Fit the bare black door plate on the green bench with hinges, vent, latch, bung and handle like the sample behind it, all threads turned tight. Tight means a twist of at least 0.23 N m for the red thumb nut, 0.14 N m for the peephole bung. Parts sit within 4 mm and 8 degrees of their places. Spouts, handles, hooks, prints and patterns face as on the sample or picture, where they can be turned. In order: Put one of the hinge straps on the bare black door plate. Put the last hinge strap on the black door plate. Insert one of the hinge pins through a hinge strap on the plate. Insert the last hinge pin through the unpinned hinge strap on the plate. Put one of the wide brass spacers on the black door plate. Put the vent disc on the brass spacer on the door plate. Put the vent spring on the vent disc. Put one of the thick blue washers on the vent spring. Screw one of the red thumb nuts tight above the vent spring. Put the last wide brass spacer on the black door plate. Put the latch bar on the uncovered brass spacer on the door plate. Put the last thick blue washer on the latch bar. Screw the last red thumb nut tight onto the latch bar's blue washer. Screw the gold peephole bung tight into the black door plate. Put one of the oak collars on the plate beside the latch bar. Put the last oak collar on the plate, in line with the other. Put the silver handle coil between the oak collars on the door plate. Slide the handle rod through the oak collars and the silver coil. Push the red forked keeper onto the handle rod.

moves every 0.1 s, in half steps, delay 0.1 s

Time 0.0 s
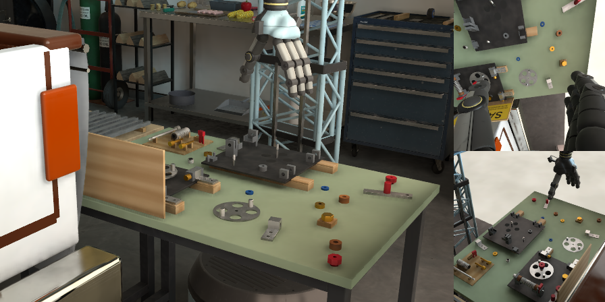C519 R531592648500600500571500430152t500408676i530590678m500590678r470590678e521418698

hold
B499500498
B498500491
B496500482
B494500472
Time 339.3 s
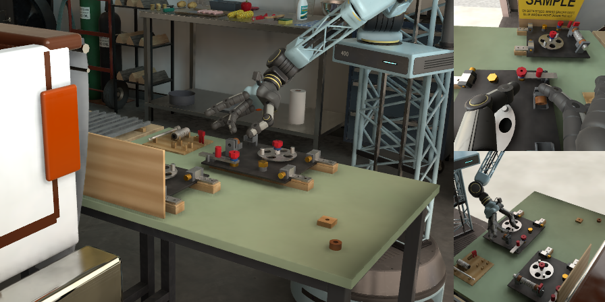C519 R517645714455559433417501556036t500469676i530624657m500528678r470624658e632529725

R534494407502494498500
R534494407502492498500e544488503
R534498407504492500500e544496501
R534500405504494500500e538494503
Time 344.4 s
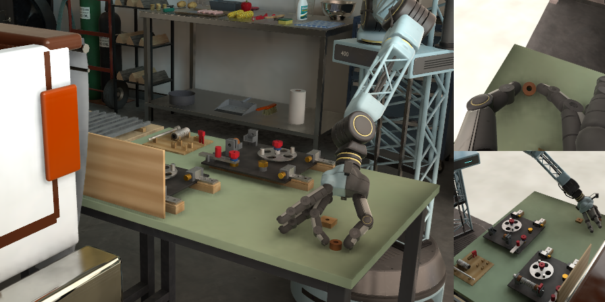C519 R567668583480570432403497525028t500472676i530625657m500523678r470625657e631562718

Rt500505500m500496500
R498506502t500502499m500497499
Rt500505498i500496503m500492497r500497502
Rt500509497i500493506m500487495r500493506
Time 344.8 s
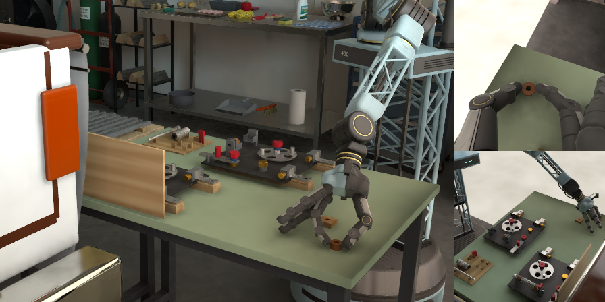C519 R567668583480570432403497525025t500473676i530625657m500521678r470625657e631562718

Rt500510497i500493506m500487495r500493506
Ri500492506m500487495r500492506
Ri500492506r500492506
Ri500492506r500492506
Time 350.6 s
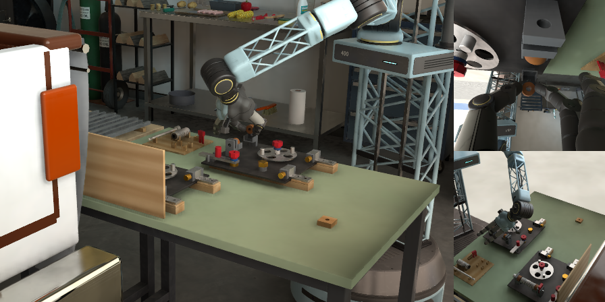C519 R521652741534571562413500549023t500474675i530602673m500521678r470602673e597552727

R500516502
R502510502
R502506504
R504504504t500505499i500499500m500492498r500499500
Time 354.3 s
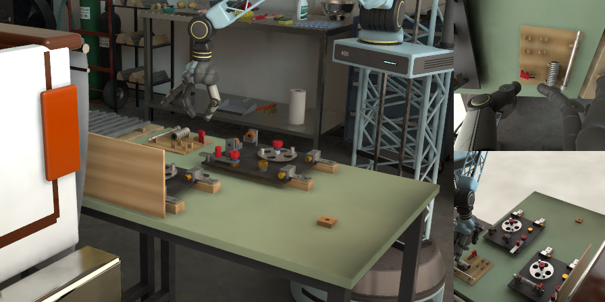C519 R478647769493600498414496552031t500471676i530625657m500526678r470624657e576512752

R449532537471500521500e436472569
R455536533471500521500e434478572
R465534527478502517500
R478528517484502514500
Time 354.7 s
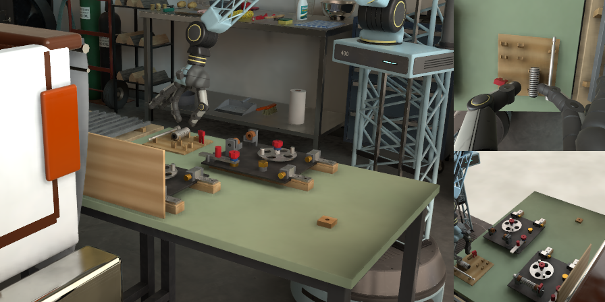C519 R468654776480596479416494553031t500471676i530625657m500526678r470624657e563508765

R490518506490500508500
hold
hold
hold
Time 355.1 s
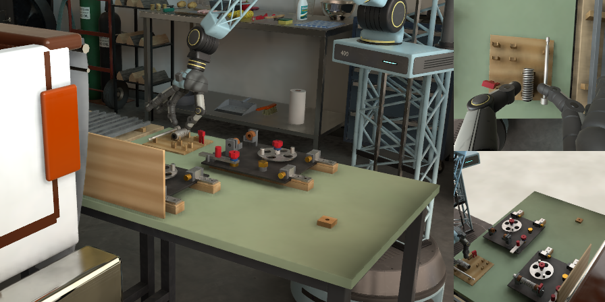C519 R466656777477594475416493554031t500471676i530625657m500526678r470624657e560508769

hold
hold
R500508500
R498516498
R498524498
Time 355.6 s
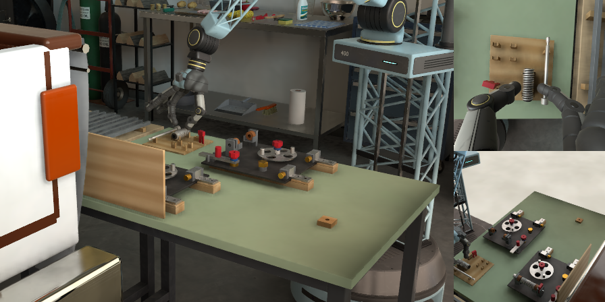C519 R466658777477594475416493554031t500471676i530625657m500526678r470624657e559509769

R498526498
R500526500
R500524500
R500516500
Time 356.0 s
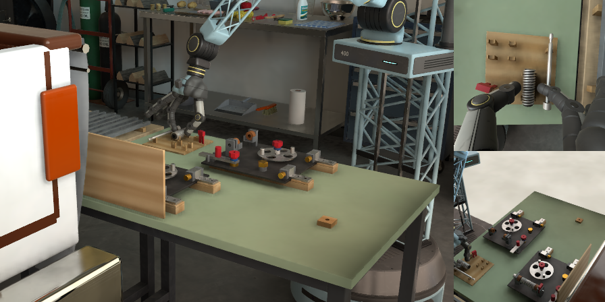C519 R466663777477594475416493554031t500471676i530625657m500526678r470624657e557513769

R500508500
R500504500
R500504500498500500500m500502500
hold
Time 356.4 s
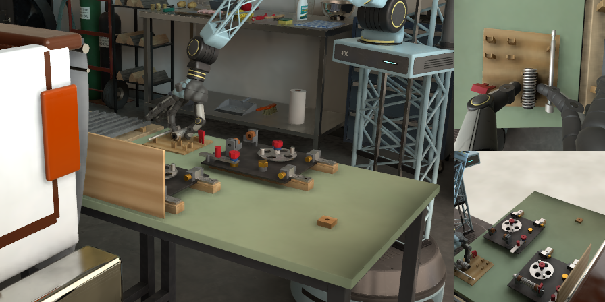C519 R466665776476594475416493554030t500471676i530625657m500525678r470624657e556513769

Rt500502500m500500501
Rt500505500m500497501
hold
Rt500505500m500501500
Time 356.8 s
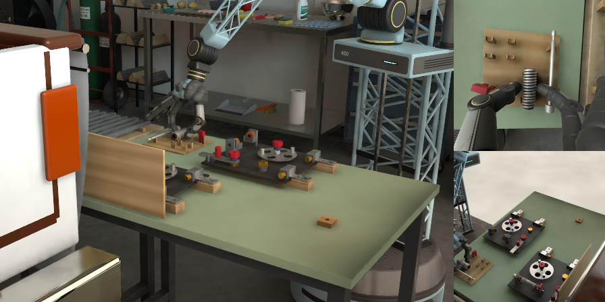C519 R466665777476594474416493554026t500474676i530625657m500523678r470624657e556513769

Rt500502499m500496499
Rt500507497i500495504m500487495r500495504
Rt500512495i500493506m500479492r500493506
Rt500514495i500492506m500478491r500493506
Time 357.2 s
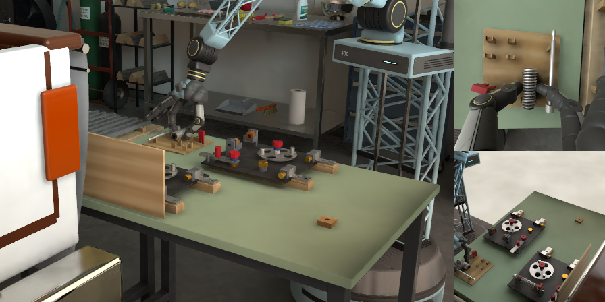C519 R466665777476594474416494554023t500476676i530622659m500522678r470622659e556513769

Rt500509497i500492506m500485495r500492506
Rt500505499i500492506m500491498r500492506
Ri500492505m500491497r500492506
Ri500492505r500492505
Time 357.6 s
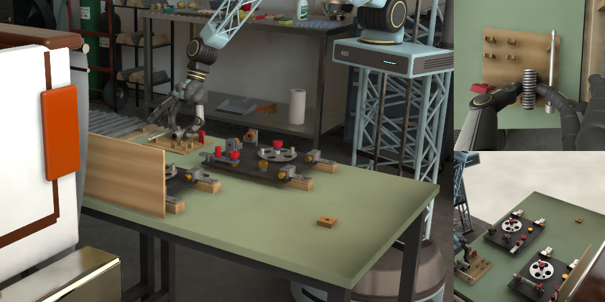C519 R466665777477594474416494554023t500476675i530613666m500522678r470613666e556513769

Ri500492505r500492505
Ri500492505r500492505
R500496500i500492504r500492504
R500488500i500492504
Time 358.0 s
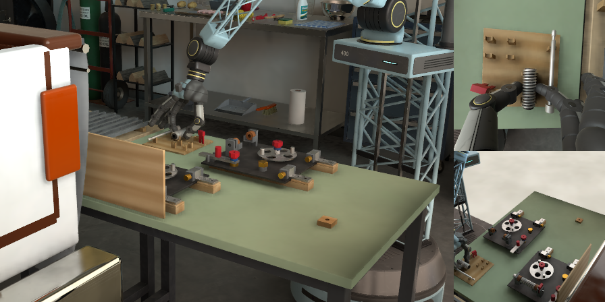C519 R466665777477594474416494554023t500475676i530603672m500522678r470604672e556513769

R502474498i500493504r500496502e514486494
R508460494t500506498r500496502
R518448484
R533440477500500498500t500507497m500489496
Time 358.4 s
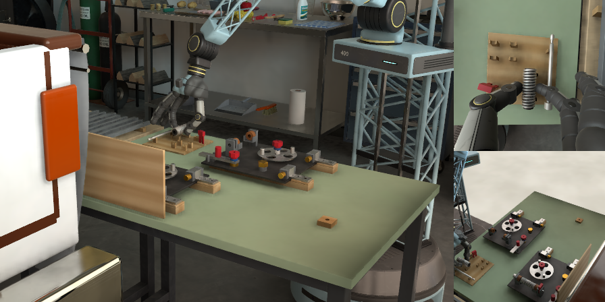C519 R467659775476594474416494554023t500475676i530596676m500522678r470597675e561508769

R549442461t500509497m500486495r500498501e556448487
R563450449498500498500t500510496m500484494e564452482
R573462442498500496500t500511496m500482493r500499500
R577472440t500512496m500480492
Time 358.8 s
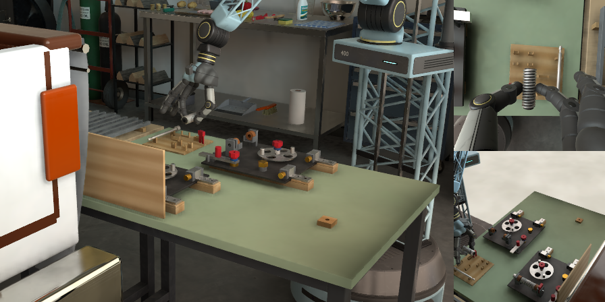C519 R479647766477594473416495554022t500476675i530595676m500522678r470595676e574496766

R577480438t500513496m500479492e562466481
R580486436498500496500e560472481
R580492436e558476483
R579498438498500496500e554480485
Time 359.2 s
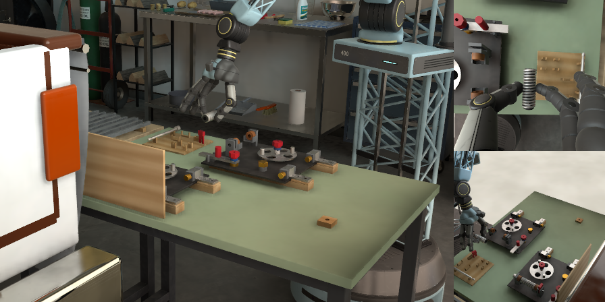C519 R498643751479594472416497554022t500476675i530595676m500521678r470595676e588489762

R577502438e550484485
R573508442e544490485
R559512453498498498500e532496487
R541510467498498496500
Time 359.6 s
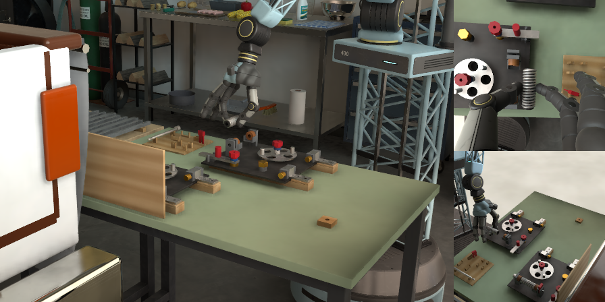C519 R514644738481594471416499554022t500476675i530595677m500521678r470595676e598487759

R522506483
R510502494
hold
R500500500
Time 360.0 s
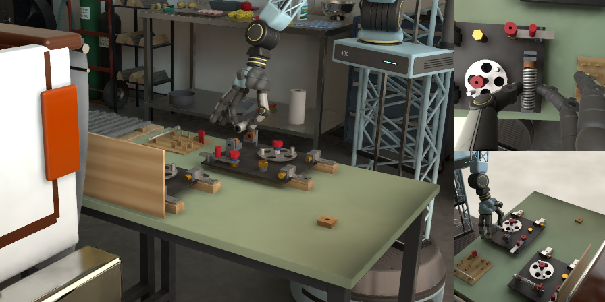C519 R517645736482594471416500554022t500476675i530595677m500521678r470595676e599487758

hold
hold
hold
R500500500504500498500
R500504498508500496500
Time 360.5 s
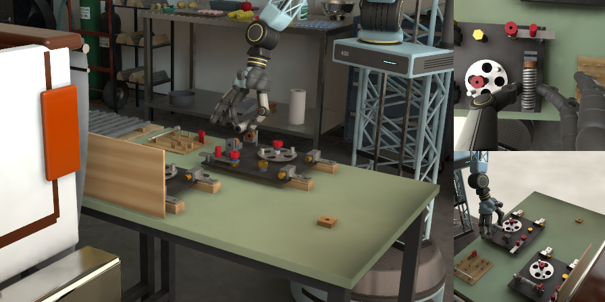C519 R517646736483594472416500554022t500476675i530595677m500521678r470595676e599487758

R500508496510500494500
R498510498510502494500
R498510500508502496500
R498508498504500498500
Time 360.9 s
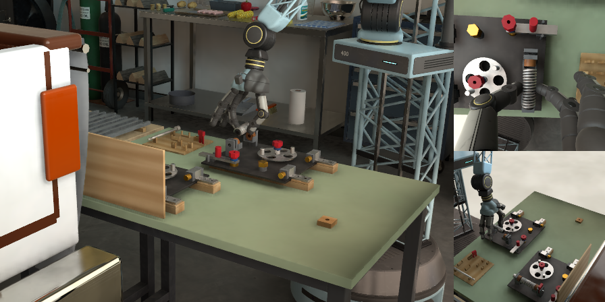C519 R517648736486597479416500554022t500476675i530595677m500521678r470595676e601491753

R498506498502500498500
R496504496
hold
R498498496
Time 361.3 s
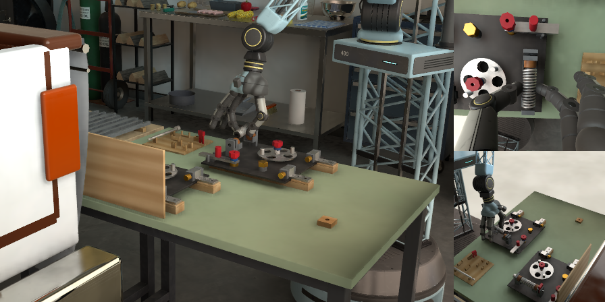C519 R517649735487597480416500554022t500476675i530595677m500521678r470595676e601493752

R498500498498500502500
R500504500496500502500
R502508502494500504500
R502512502492500506500
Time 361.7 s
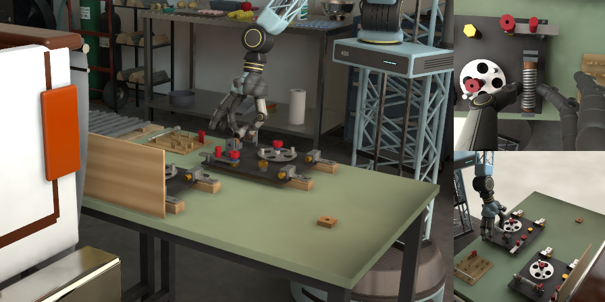C519 R516650735485596477416500554022t500476675i530595677m500521678r470595676e599492753

R502516502490500506500
R500518502492500504500
R500516504494500504500
R502516502
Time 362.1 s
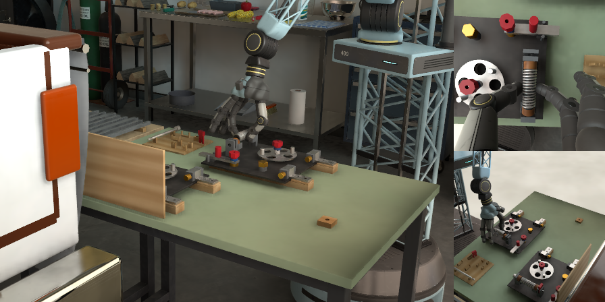C519 R517654735482594471416500554022t500476675i530595677m500521678r470595676e594492756

R502514500
R500508500
R500504500
hold
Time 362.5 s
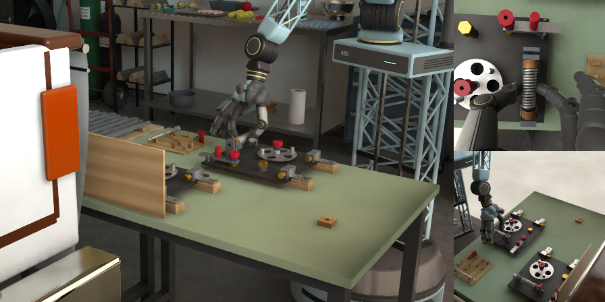C519 R517656735482594471416500554022t500476675i530595677m500521678r470595676e593493755

hold
Rt500506498m500489496
Rt500499500m500499500
Rm500501500
Rt500499500
Rt500499500m500500499
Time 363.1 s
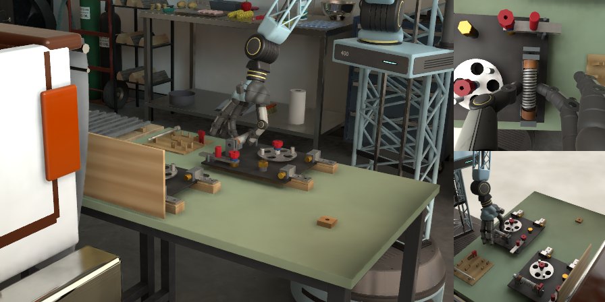C519 R517656735482594471416500554025t500475675i530595677m500523678r470595676e593493755

Rt500499500m500501500
Rt500497500m500502500
hold
R500494500t500499500
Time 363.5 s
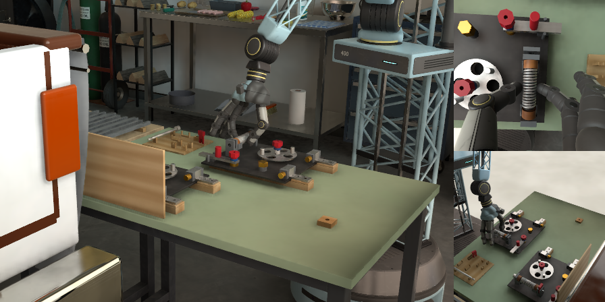C519 R517656735482594471416500554028t500473675i530595677m500525678r470595676e593493755

R500482502t500499500i500513493m500501500r500514493
R498470504500498500500i500517491r500517491
R496464504500492500500i500517490r500517490
R490466508502484500500i500520485m500499500r500519486
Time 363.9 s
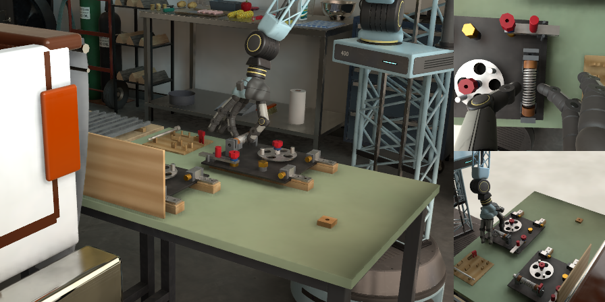C519 R516650735482594471415500552031t500472676i530610669m500526678r470610668e595489758

R486472514504476498500t500504499i500513490m500494498r500513490
R482480518504470498500t500501500i500510491m500499500r500510492
R477486521506468498500t500502500i500504497m500497500
R477488523506466500500t500506498i500497503m500490497r500497502
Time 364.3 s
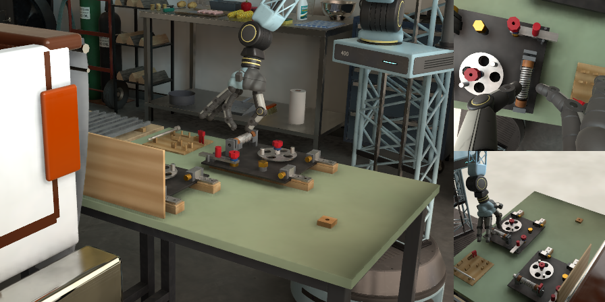C519 R513646738488595471407499536026t500474675i530623658m500523677r470623658e592488761

R477490523506464500500t500500501i500501499m500500501r500501499
R475492523504464500500m500503501e476510505
R473494523504464500500t500498501
R475496521506464500500
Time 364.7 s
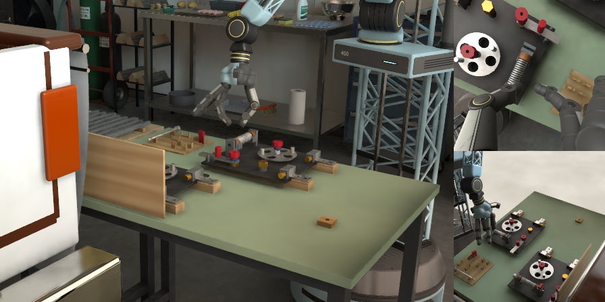C519 R508644744495596472400498509024t500474676i530623658m500522678r470624658e586489763

R475496523506464502500
R475496523506464502500
R477496523504466502500
R475496523504466502500
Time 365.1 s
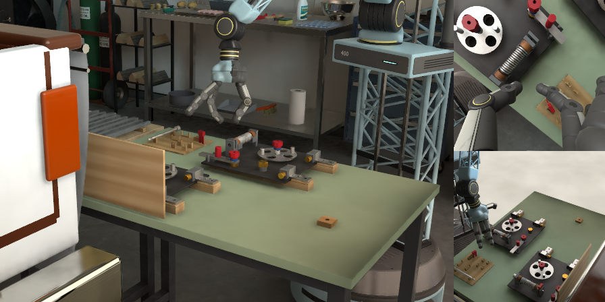C519 R503643749501597476402497481026t500474676i530624657m500524678r470624657e581491765

R475498523504464504500e480512504
R475498523504464504500e482512504
R477500523506464504500
R475498523504466504500
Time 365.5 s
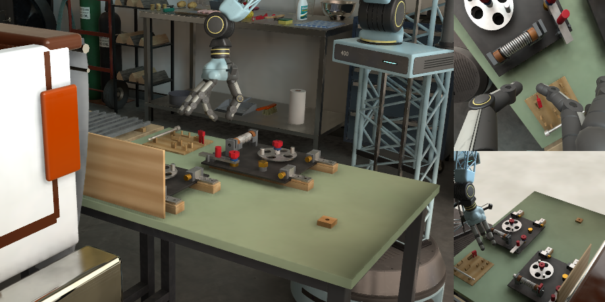C519 R498643754505598480411495455026t500474676i530624657m500524678r470624657e577493767

R477500523504466504500
R475500523504464504500
R477500523504464504500
R477500521502464504500
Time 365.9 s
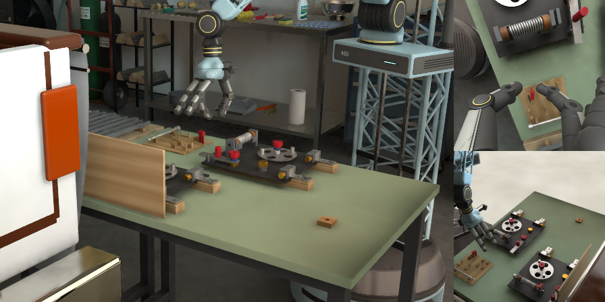C519 R492643759507599485426494432026t500474676i530624657m500524678r470624657e572494770

R477500523502466506500e484506510
R475502523502466506500
R477502523502464506500
R477502523502464506500
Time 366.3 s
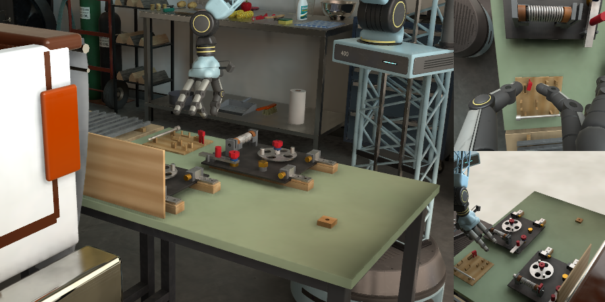C519 R487643764506599488448493415026t500474676i530624657m500524678r470624657e568495773

R477502523500464506500
R475504523500464506500
R475504523500466506500e482504516
R477504523500466506500
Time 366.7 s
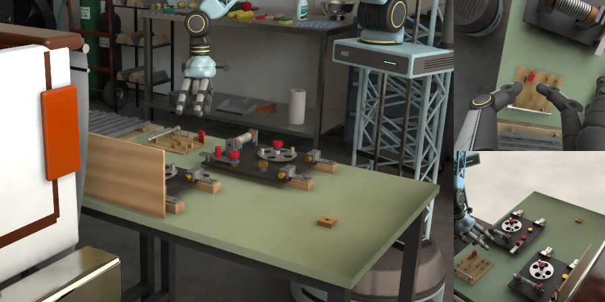C519 R482644769505599490473491404026t500474676i530624657m500524678r470624657e563496777

R479504524500464506500
R477504525500464504500
R477504523498466506500
R477506521498466506500
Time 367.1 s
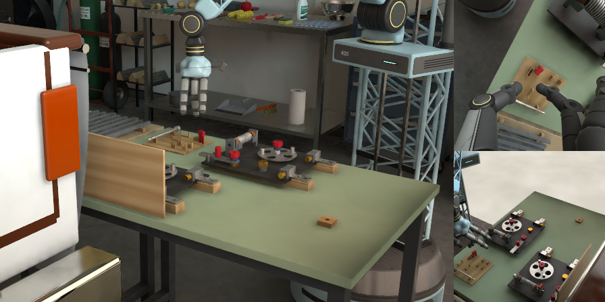C519 R477645775504599491501491400026t500474676i530624657m500524678r470624657e559496783

R477506523498464506500
R477508523498464504500e477506525
R477508523498466504500e477508525
R479510524496466504500e477506531
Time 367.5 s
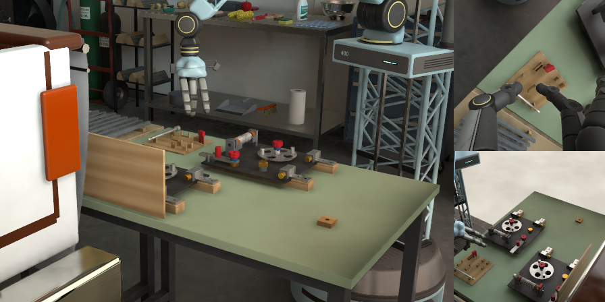C519 R472646780503599490528489405026t500474676i530624657m500524678r470624657e553497789

R479510526496464506500
R479512524496464506500
R479512522496464504500
R480514520496466502500
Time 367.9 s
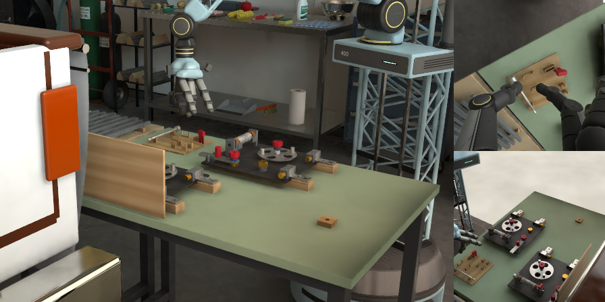C519 R468649785503599488553488416026t500474676i530624657m500524678r470624657e548499797

R479518522494466502500
R482520520494466504500
R484520518496466504500e475518527
R488518512496470502500e479518522
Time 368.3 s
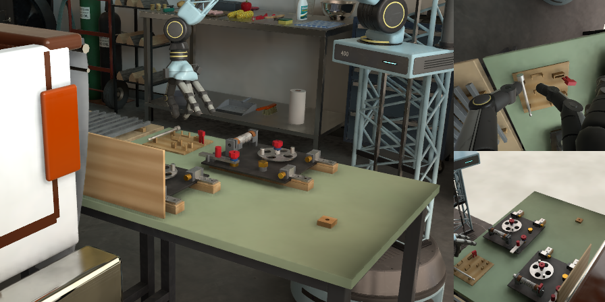C519 R463653789505599485574487434026t500474676i530624657m500524678r470624657e542502804

R492518508496476502500e482516520
R494512508498486502500
R498504504498494500500
hold
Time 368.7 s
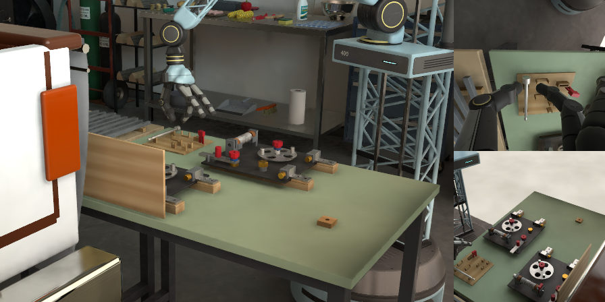C519 R461656791506598484583486446026t500474676i530624657m500524678r470624657e539505807

hold
hold
hold
R500508500
R498516502
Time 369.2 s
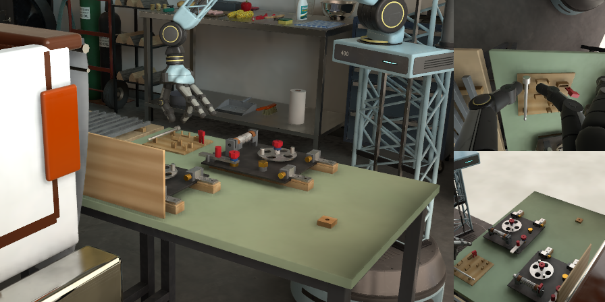C519 R462657791506598483583485446026t500474676i530624657m500524678r470624657e539505807

R498524502
R500528502
R502526500
R500522500
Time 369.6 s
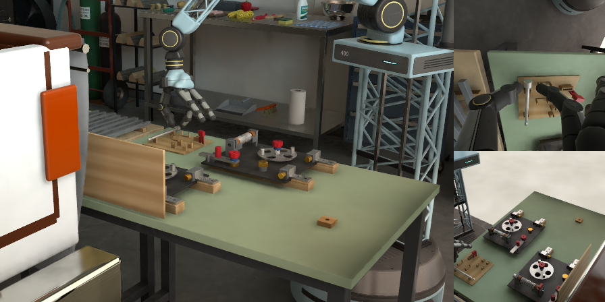C519 R461662791507598483583485446026t500474676i530624657m500524678r470624657e536509808

R500516500
R500510500
R502504500
hold
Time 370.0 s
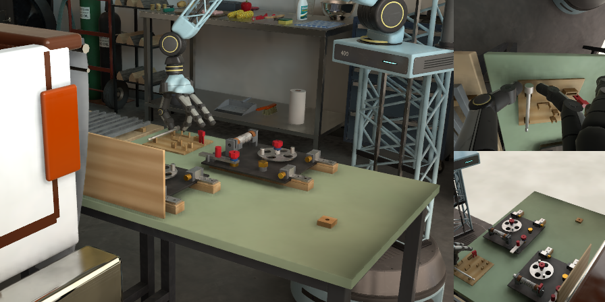C519 R461665791507598483583485446026t500474676i530624657m500524678r470624657e535511808

R500500500
Rt500501500m500499500
Rt500505500m500495500
hold
Rm500495500
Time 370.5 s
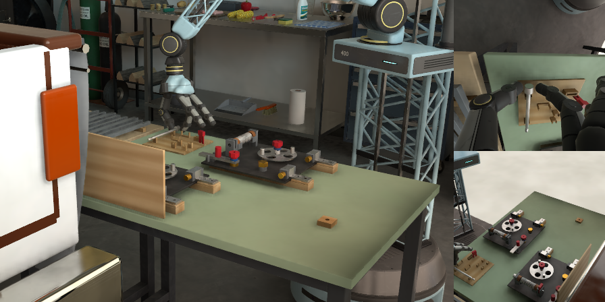C519 R461665791506598483583485446020t500477676i530624657m500520678r470624657e535511808

Rt500505500m500495500
Rm500495500
Rt500504499i500500501m500493498
Rt500514494i500495504m500477489r500495505
Rt500524488i500493506m500463479r500493506
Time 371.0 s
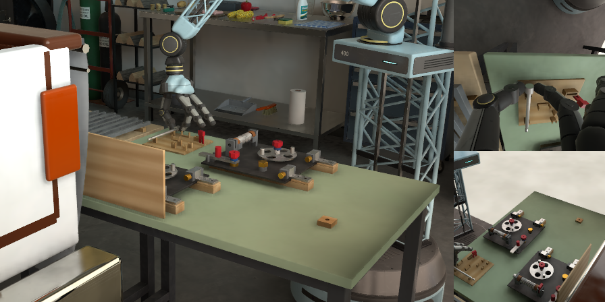C519 R461665791506598483583485446014t500480676i530624657m500518678r470624657e536510808

Rt500527486i500492506m500460476r500493506
Rt500528486i500492506m500460477r500492506
Ri500492506r500492506
Rt500527487i500492505r500492506
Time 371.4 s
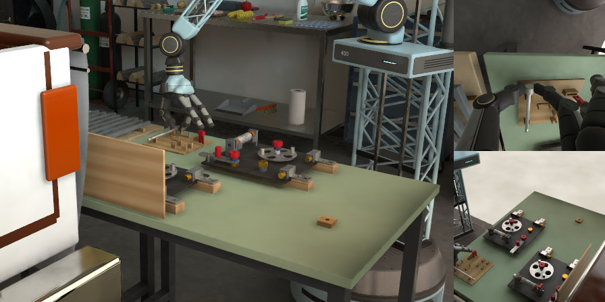C519 R461665791507598483583485446011t500482675i530615664m500516677r470617664e535511808

Ri500492505r500492505
Ri500492505r500492505
Ri500492505r500492505
R500502500502500502500i500492505r500492505
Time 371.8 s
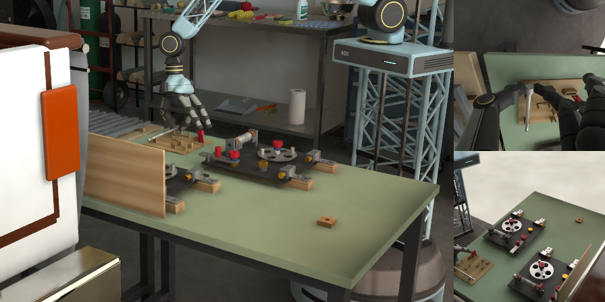C519 R461664791507598483583484447011t500482675i530605671m500516677r470612667e535511809

Ri500491504r500492505
hold
Ri500495502r500492505
hold
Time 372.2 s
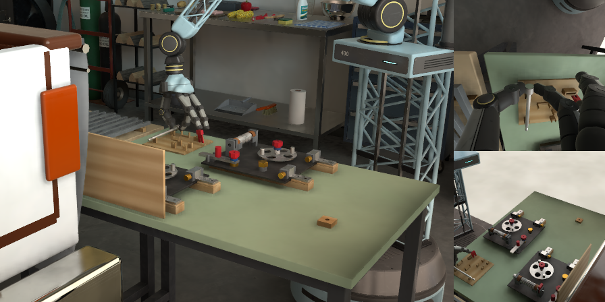C519 R461664791507598482583484447011t500482675i530596675m500516677r470610668e535510809

hold
Rr500492505
Rr500492504
hold
